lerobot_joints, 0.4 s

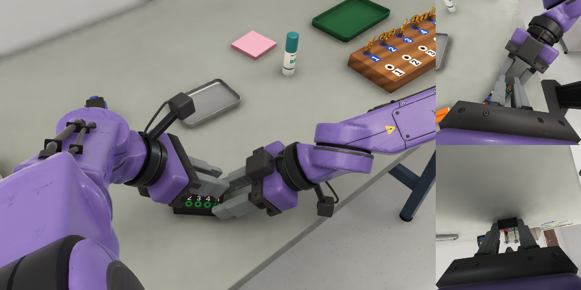R joints 102 34 57 101 64 17 -152, 582 -9 23, 46 62 -64, -80 60 0, 39. L joints 121 -1 15 69 58 -70 88, 586 4 74, -11 -70 -71, -99 15 0, 17. Torso joints 672. Camera 258 190 574, 58 -34 -74, -53 -85 -2
{"right_j1.pos": 102.1, "right_j2.pos": 34.4, "right_j3.pos": 57.4, "right_j4.pos": 100.9, "right_j5.pos": 63.6, "right_j6.pos": 17.1, "right_j7.pos": -151.6, "right_grip.pos": 41, "left_j1.pos": 121.3, "left_j2.pos": -1.3, "left_j3.pos": 15.2, "left_j4.pos": 68.7, "left_j5.pos": 58.2, "left_j6.pos": -70.0, "left_j7.pos": 87.7, "left_grip.pos": 18, "t1.pos": 671.7}

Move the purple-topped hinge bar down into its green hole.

{"right_j1.pos": 102.2, "right_j2.pos": 34.5, "right_j3.pos": 57.4, "right_j4.pos": 101.0, "right_j5.pos": 63.6, "right_j6.pos": 17.1, "right_j7.pos": -151.6, "right_grip.pos": 31, "left_j1.pos": 115.9, "left_j2.pos": -2.1, "left_j3.pos": 15.1, "left_j4.pos": 60.2, "left_j5.pos": 57.7, "left_j6.pos": -73.1, "left_j7.pos": 90.8, "left_grip.pos": 18, "t1.pos": 671.7}
